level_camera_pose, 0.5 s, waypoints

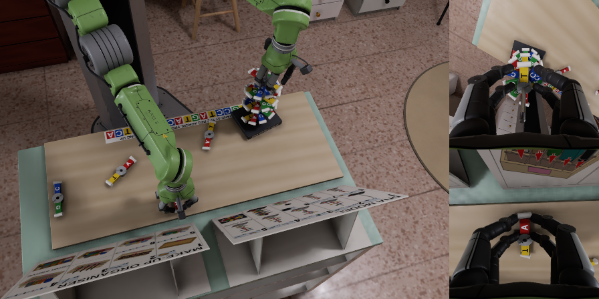R -73 1035 415, -1 100 4, -96 0 -27, 18, tips 18 -16 146, 18 18 146, -18 18 146, -18 -17 146. L 185 836 699, 1 100 5, -68 4 -74, 32, tips 18 24 147, 18 -24 147, -18 -24 147, -18 24 146. Base. Camera 1063, 5 87 50, 100 -6 0
R482759354499600504404500473018t500500500i500500500m500500500r500500500 L546709425501600505432504426032t500500500i500500500m500500500r500500500 B500500500

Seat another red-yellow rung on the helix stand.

R490733365497600504423501437003t501514494i500478491m500479491r500521491 L558701432497600503483503401032m500499500r500501500
